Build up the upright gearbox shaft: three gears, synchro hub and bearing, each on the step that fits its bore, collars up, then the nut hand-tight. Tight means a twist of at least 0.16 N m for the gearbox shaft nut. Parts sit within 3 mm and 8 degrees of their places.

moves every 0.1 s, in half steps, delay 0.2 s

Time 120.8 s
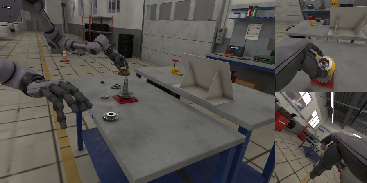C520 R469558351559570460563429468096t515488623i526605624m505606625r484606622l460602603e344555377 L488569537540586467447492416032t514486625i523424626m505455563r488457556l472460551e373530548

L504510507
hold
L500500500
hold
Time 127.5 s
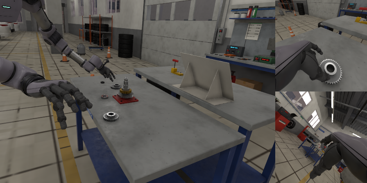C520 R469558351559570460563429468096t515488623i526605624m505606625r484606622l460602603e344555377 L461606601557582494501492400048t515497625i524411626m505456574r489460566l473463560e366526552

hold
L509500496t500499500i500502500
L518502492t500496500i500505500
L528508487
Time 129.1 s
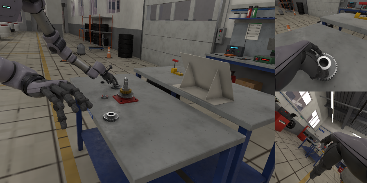C520 R470558351559570460563429468096t515488623i526605624m505606625r484606622l460602603e344555377 L467616598557582494501492400032t516486625i523423625m505456574r489460566l473463560e378537541

hold
Lt500495500
Lt499499500i500501500
Lt500487498i499513498m500500499r500500499l500500499
Lt501474494i498525494m500500497r500500497l500500497
Lt502465489i497533489
Lm500500497r500500497
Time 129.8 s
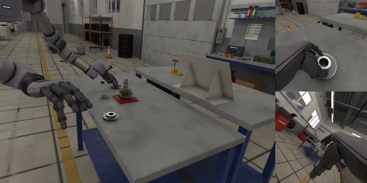C520 R470558351559570460563429468096t515488623i526605624m505606625r484606622l460602603e344555377 L467616598558582494501492400028t516483625i523424625m505456573r489460565l473463559e377536541

L498502499t502465489i497533488m500500497r500500497l500500498
L498490499m500500497l500500498
L501476496m500500497r500500497l500500498
L504454491502504501500t505466489i497534488m500500497r500499497l500500498
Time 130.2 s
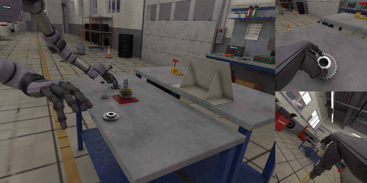C520 R470558351559570460563429468096t515488623i526605624m505606625r484606622l460602603e344555377 L467616598558582494502492400026t515481624i523425625m505456569r489460561l473463556e377536541

L512434485502508499500t510467490m500500497l500499498
L517420465500512500500
L525416444498514499500t512467490m500500497r500499498l500499498
L528418433498516499500
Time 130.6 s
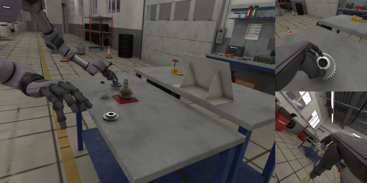C520 R469558351559570460563429468096t515488623i526605624m505606625r484606622l460602603e344555377 L468607595557582493498493400025t510480624i523425625m505456566r488459558l473462553e372533546

L531422429500516500500
L531418429500516500500t509466489m500499499r500499499l500499499
L530420433500516500500
L530420433499516498500
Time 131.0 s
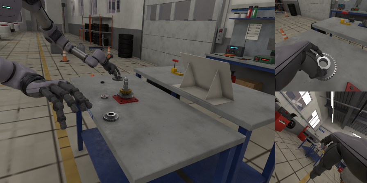C520 R469558351559570460563429468096t515488623i526605624m505606625r484606622l460602603e344555377 L473593582556582488489493401026t513481624i523425625m505456563r488458556l473461552e367523555

L530422431499516498500
L534432426500516500500
L535442420500516500500
L536458416498514499500
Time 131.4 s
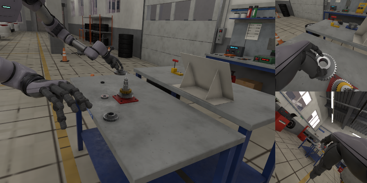C520 R469558351559570460563429468096t515488623i526605624m505606625r484606622l460602603e344555377 L479575566555582481477493403026t513481624i523425625m505455563r488457556l472461551e368514562

L533474422500512500500
L528488431500510500500t509466489l500499500
L526496439500510500500
L520504454501508498500
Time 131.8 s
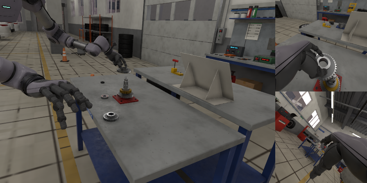C520 R469558351559570460563429468096t515488623i526605624m505606625r484606622l460602603e344555377 L486568549552582476468492405026t513481624i523425625m505455563r488457556l472461551e372523555

L515508467
L506512483
L503510495
L502504501
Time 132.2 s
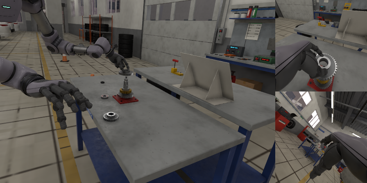C520 R469558350559570460563429468096t515488623i526605624m505606625r484606622l460602603e344555377 L489570540551582474464493407026t515481624i523425625m505455563r488457556l472460551e375536543

hold
hold
L502498501
L504504499
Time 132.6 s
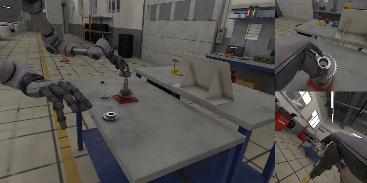C520 R469558351559570460563429468096t515488623i526605624m505606625r484606622l460602603e344555377 L490572539551582474464493407026t515481624i523425625m505455563r488457556l472460551e375538540

L504512499
L502520501
L499526502
L499528502
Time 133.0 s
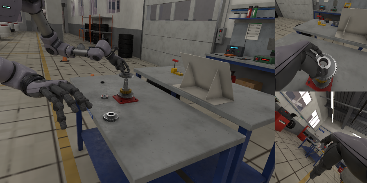C520 R469558351559570460563429468096t515488623i526605624m505606625r484606622l460602603e344555377 L490574539551582474464492407026t515481624i523425625m505455563r488457556l472460551e375539538

L500526500
L500526500
L499526502
L499526502t509465489
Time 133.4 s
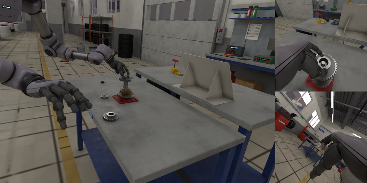C520 R469558351559570460563429468096t515488623i526605624m505606625r484606622l460602603e344555377 L490581539551582474464493407026t515481624i523425625m505455563r488457556l472460551e374541535

L501524502
L502526501
L500526500
L500526500
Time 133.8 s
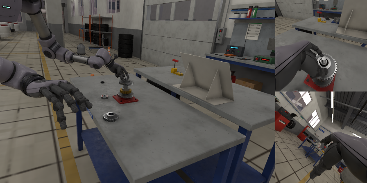C520 R469558351559570460563429468096t515488623i526605624m505606625r484606622l460602603e344555377 L490587539551582474464493407027t516481625i523425625m505455563r488457556l472460551e374543531

L502522501
L502518501
L502514501
L502508501
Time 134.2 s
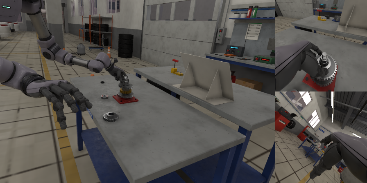C520 R469558351559570460563429468096t515488623i526605624m505606625r484606622l460602603e344555377 L490593539551582474464493407027t517481625i523425625m505455563r488457556l472460551e375545528

Lt506465489
L502500501
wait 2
L504502501t503482496i498518496
L504500501t501500500i500501500
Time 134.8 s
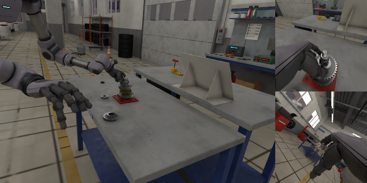C520 R469558351559570460563429468096t515488623i526605624m505606625r484606622l460602603e344555377 L490595539552582474464493407027t517482625i523425625m505455563r488457556l472460551e375546527

Lt500501500i500499500
L502498499i500499500
L501498498t501499500i500499500
L498496499t501500500i500499500
L496488501t501504500i501495500m500500501
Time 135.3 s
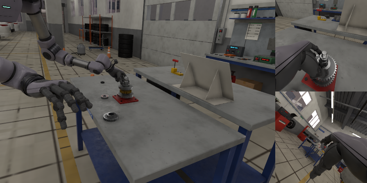C520 R469558351559570460563429468096t515488623i526605624m505606625r484606622l460602603e344555377 L491594539552582474464493407031t516484625i523423625m505455563r488457556l472460551e375546527

L489480501499502502500t500509500i501491500m500501505r500502505l500502504
L472478503499506502500t499510500i501489500m500502507r500501505l501502505
L455478499500512500500t499508500i501491500m500502508r500501505l501502506
L436488483500520500500t499504500i501496500m500500506r500501506l500501504
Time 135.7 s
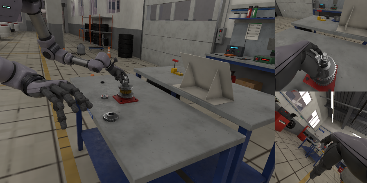C520 R470558351559570460563429468096t515488623i526605624m505606625r484606622l460602603e344555377 L489591539551582473463492407039t517490625i524417626m505456565r488459558l473461553e374545529

L427498464499528502500i500499500m500499504l500501503
L426508444499534502500i500502500m500499503
L434514427499536502500l500500501
L447520416499536502500i500501500r500500501
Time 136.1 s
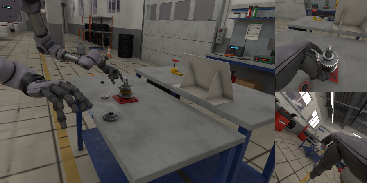C520 R469558351559570460563429468096t515488623i526605624m505606625r484606622l460602603e344555377 L475589534545582466449492414047t516496625i524411626m505456573r489460565l473463558e362539538

L464522408500534500500
L484524403500534500500
L501524399501536502500
L520524398501536502500
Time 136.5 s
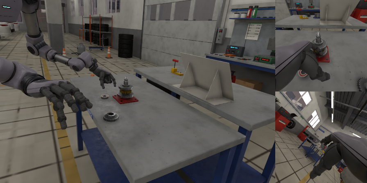C520 R469558351559570460563429468096t515488623i526605624m505606625r484606622l460602603e344555377 L466593518536583457432493427047t515496625i524412626m505456574r489460566l473462559e350540532

L531524403499536502500
L538524411500534500500
L539522421502530501500
L536520431502526501500
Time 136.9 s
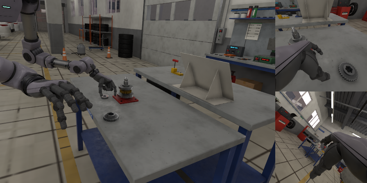C520 R469558351559570460563429468096t515488623i526605624m505606625r484606622l460602603e344555377 L468598497524583450416492446047t515496625i524412626m505456574r489460566l473462559e354549514

L532518440500524500500
L526518455500518500500
L519518468501514502500
L512516476499510502500
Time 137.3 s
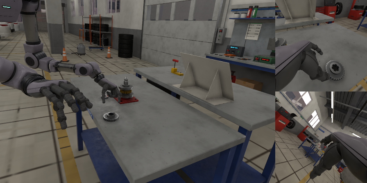C520 R469558351559570460563429468096t515488623i526605624m505606625r484606622l460602603e344555377 L476603481513584447406493466047t515496625i524412626m505456574r489460566l473462559e364554502

L508512486
L503508495
hold
hold
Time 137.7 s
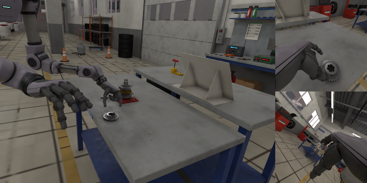C520 R469558351559570460563429468096t515488623i526605624m505606625r484606622l460602603e344555377 L478606476509584446405492471047t515496625i524412626m505456574r489460566l473462559e369554498

hold
L496500491t500498500i500504500
L495502480502500501500t500497500i500505500
L493508469i500505500
L494514467t500497500i500505500
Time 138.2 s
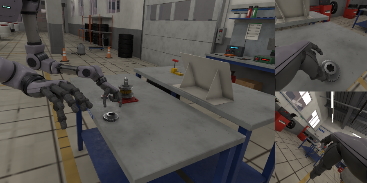C520 R469558351559570460563429468096t515488623i526605624m505606625r484606622l460602603e344555377 L478606475509584446405492471045t515495625i524414626m505456574r489460566l473462559e369555497

L496524476501500498500i500505500
L497534487t500498500i500505500
L498536493t499498500i499505500
L499530498t499498500i499505500
